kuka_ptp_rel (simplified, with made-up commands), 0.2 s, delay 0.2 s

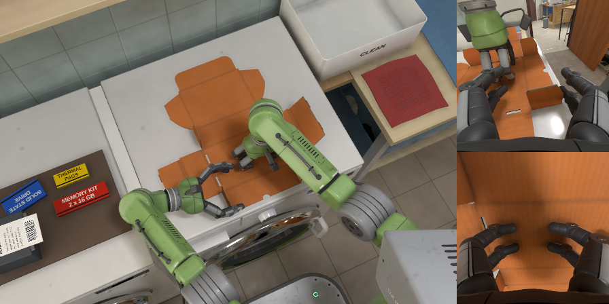R joints -20 2 61 36 42 -120 -29, 532 -32 1, 1 1 -100, -1 100 1, 45, tips 18 -31 131, 18 31 131, -18 31 131, -18 -31 130. L joints 16 -7 68 14 117 -136 21, 463 79 54, -12 -95 -30, -98 17 -14, 92, tips 18 54 147, 18 -54 147, -18 -54 146, -18 54 147. Torso joints 721. Base. Camera 117 247 1274, 34 -15 -93, -40 -91 0

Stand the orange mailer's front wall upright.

R: GRIP(45.8)
R: SET_thumb({thumb_x 1.1, thumb_y 0.1, thumb_z -0.1})
L: PTP_REL {A1 0.02, A2 4.62, A3 -2.65, A4 -2.83, A5 3.39, A6 -1.49, A7 0.96}
L: SET_ring({ring_x 0.0, ring_y -0.9, ring_z 1.0})
